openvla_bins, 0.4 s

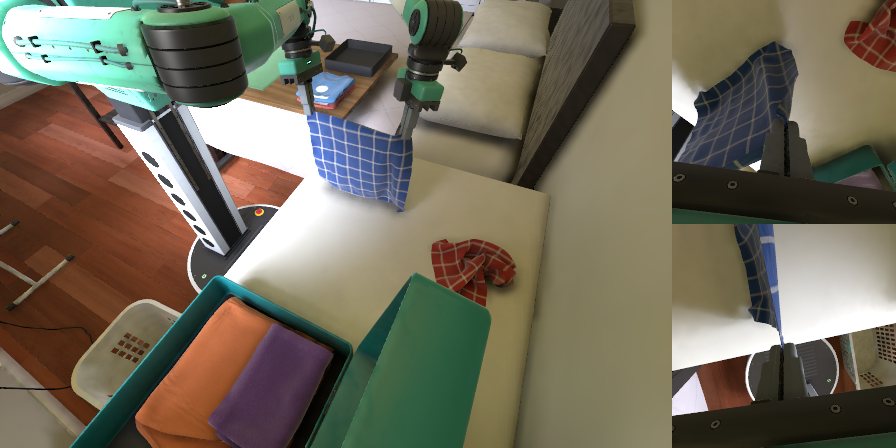R -67 -290 758, 14 78 61, -47 59 -65, 2. L 157 -206 677, -9 72 69, 28 69 -67, 2. Base. Camera 1450, -6 -61 -79

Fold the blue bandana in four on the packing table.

115 153 121 128 128 128 8 116 153 122 127 130 131 10 128 128 128
